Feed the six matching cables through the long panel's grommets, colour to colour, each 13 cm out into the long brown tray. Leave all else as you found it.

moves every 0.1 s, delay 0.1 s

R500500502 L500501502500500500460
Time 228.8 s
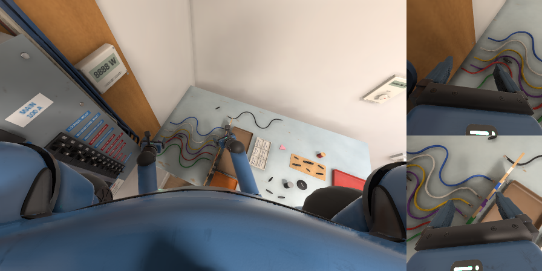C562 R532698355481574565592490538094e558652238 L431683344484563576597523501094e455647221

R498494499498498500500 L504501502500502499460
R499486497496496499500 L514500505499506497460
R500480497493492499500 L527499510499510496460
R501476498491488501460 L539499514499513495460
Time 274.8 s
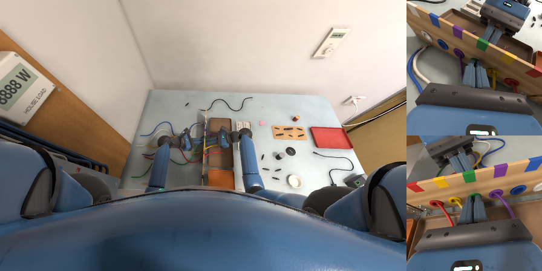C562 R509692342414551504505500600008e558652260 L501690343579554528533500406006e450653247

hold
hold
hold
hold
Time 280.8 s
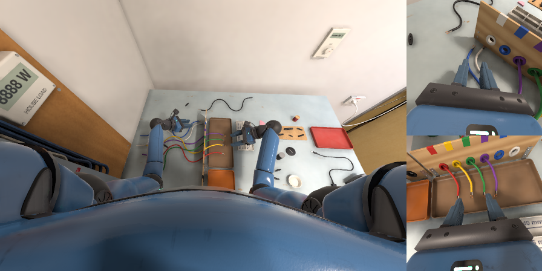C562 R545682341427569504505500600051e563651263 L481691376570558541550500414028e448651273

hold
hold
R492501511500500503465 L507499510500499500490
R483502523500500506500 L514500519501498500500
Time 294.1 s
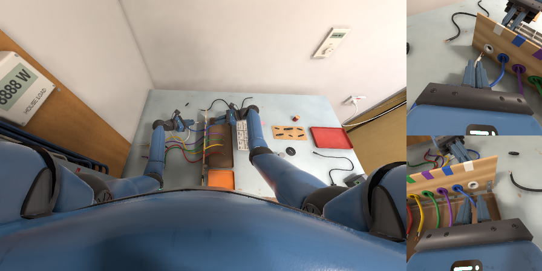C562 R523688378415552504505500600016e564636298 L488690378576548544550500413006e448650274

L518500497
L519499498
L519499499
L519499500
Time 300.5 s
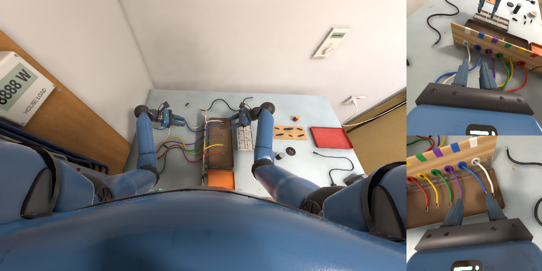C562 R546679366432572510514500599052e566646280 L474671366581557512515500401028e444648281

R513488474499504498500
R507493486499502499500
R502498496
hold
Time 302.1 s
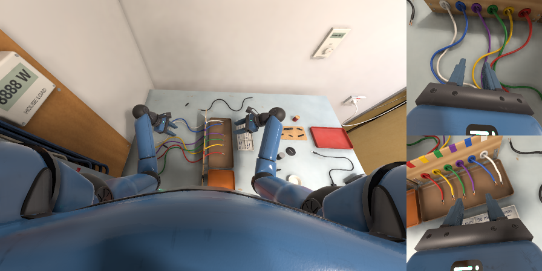C562 R550674357434574513520500598052e566648274 L459680353548587505487513402040e446650273

L486508488505509514500
L486508488504510514500
L485508487503510514500
L485508487502511514500
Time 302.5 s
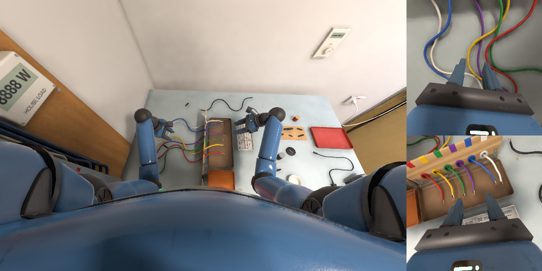C562 R550674357434574513520500598052e566648274 L453684347529596507470516406040e448652267

L486509487500511513500
L486509488499510512500
L486508488499510512500
L487507488498510511500
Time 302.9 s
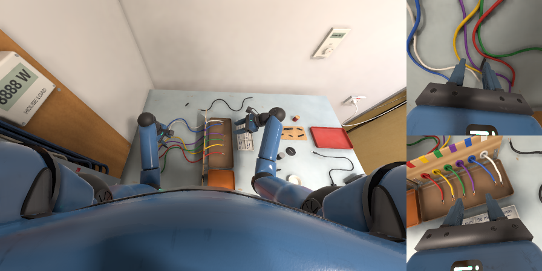C562 R550674357434574513520500598052e566648274 L446688341510599504452508412040e449652262

L488506490498509509500
L493504494498505505500
L498501498
hold
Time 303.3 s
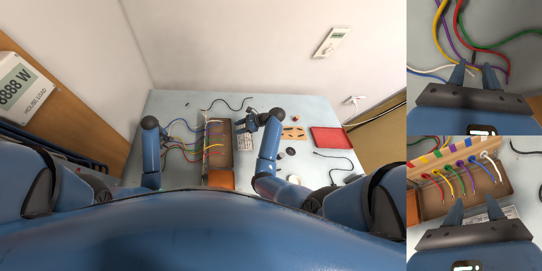C562 R550674357434574513520500598052e566648274 L442690338500600501443500418040e449652261

L500500500
L500501500501500501480
L499504501504499505500
L499507502507498510500
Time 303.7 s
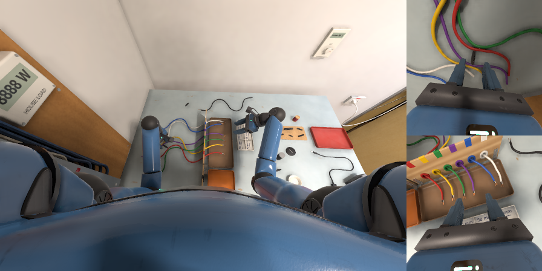C562 R550674357434574513520500598052e566648274 L442691338496600503443501418040e449653259

L498509502508497512500
L498509503508497513500
L498509503508498513500
L498509502508498511500
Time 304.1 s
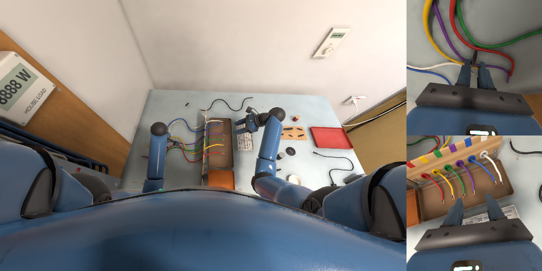C562 R550674357434574513520500598052e566648274 L441695340477596514447500415020e450653253

L498511500505499506500
L499511500502500502500
L500507500
hold
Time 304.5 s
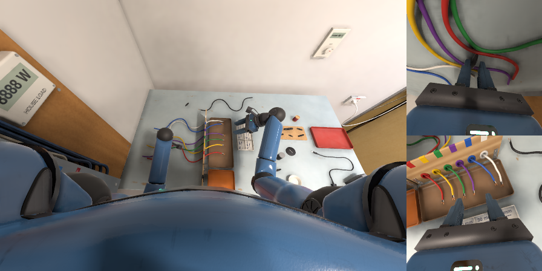C562 R550674357434574513520500598052e566648274 L441699340471594518448500415020e450653250

hold
L500500500500500500480
hold
hold
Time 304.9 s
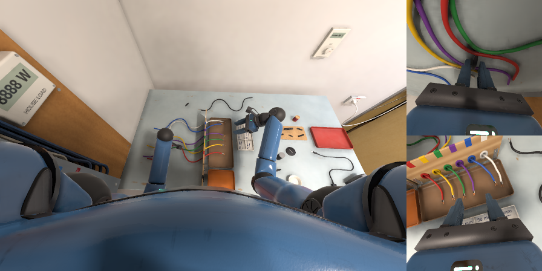C562 R550674357434574513520500598052e566648274 L441699340471594518448500415018e450653250

hold
hold
hold
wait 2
L499491500500498500500
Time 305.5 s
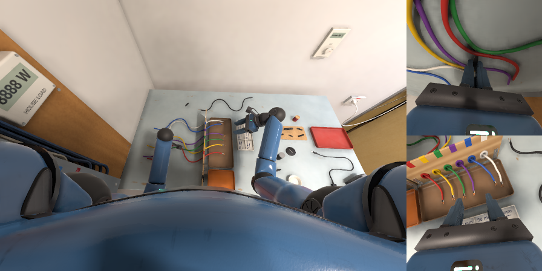C562 R550674357434574513520500598052e566648274 L441699340471594518448500415009e450653250

L497482500500495500500
L491484501499490500500
L485490502499485500500
L481495503500483500500
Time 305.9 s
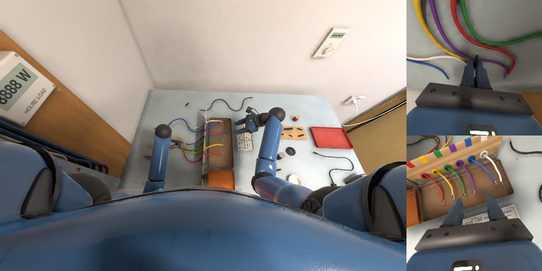C562 R550674357434574513520500598052e566648274 L437693340469594514461500408009e450653254

L479498503500482500500
L478499503500482500500
L479501502499484501500
L483504502500487501500
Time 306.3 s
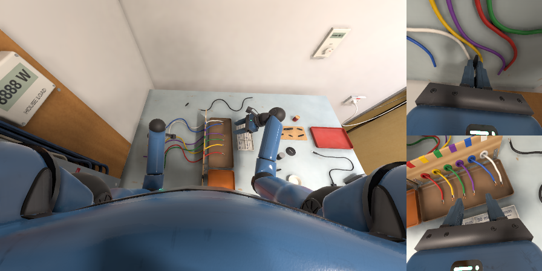C562 R550674357434574513520500598052e566648274 L428693341466594504486500401009e450652260

L486507501500491500500
L492505500500496500500
hold
L500500500
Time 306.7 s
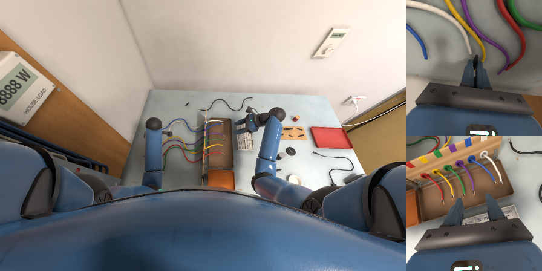C562 R550674357434574513520500598052e566648274 L424695342466594502495500400009e449652262

hold
hold
L500504500
L499509500
L499510500
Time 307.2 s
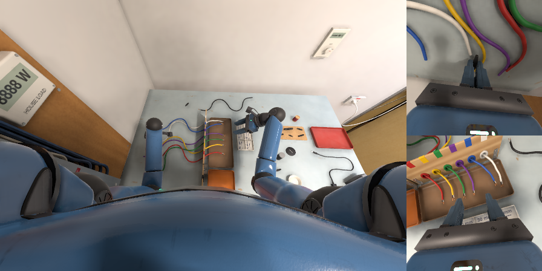C562 R550674357434574513520500598052e566648274 L424697342466594502495500400009e449652262

L500507500
L500503500
L500501500500500500510
L500500500500500500508
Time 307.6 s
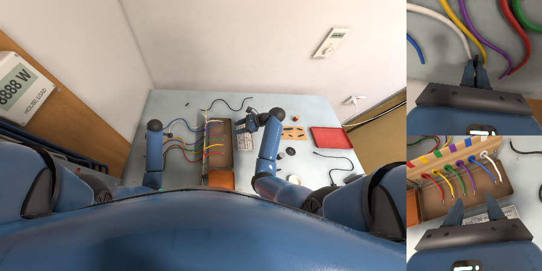C562 R550674357434574513520500598052e566648274 L423699342466594502495500400009e449652262

hold
hold
hold
hold
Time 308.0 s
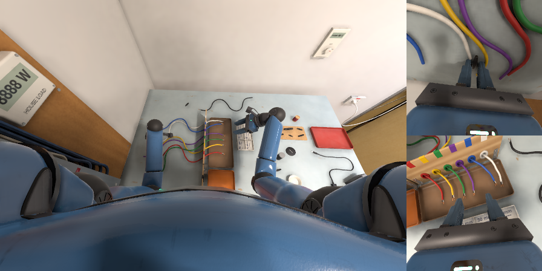C562 R550674357434574513520500598052e566648274 L423699342466594502495500400017e449652262

L500498500
L501490500
L502481500500499500535
L504474502
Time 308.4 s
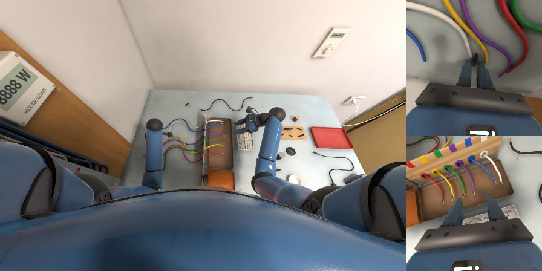C562 R550674357434574513520500598052e566648274 L424695342466594502495500400017e449652262

L507471503
L510470505501501500500
L511472506502501501500
L510476505504501501500
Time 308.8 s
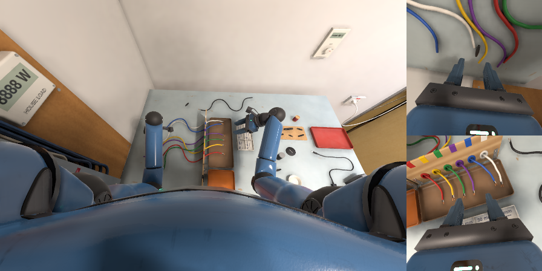C562 R550674357434574513520500598052e566648274 L428682344465594504494502400052e450652266

L508481504506502500500
L504490501
L501497500
hold
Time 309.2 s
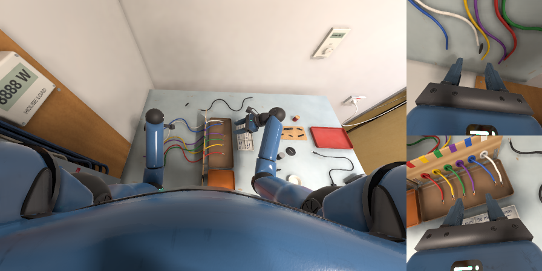C562 R550674357434574513520500598052e566648274 L430676345465593509493507401052e450652266

hold
hold
hold
hold
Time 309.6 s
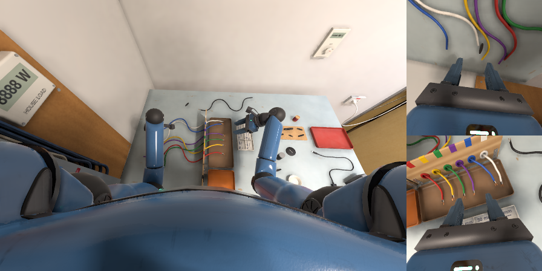C562 R550674357434574513520500598052e566648274 L430677345465593509493507401052e450652266

hold
hold
hold
hold
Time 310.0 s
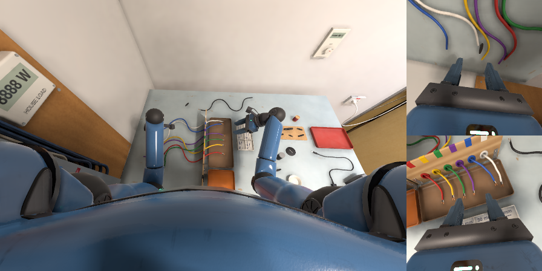C562 R550674357434574513520500598052e566648274 L430677345465593509493507401052e450652266

hold
hold
hold
hold
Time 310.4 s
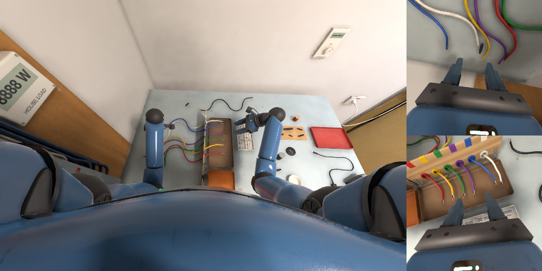C562 R550674357434574513520500598052e566648274 L430677345465593509493507401052e450652266

done
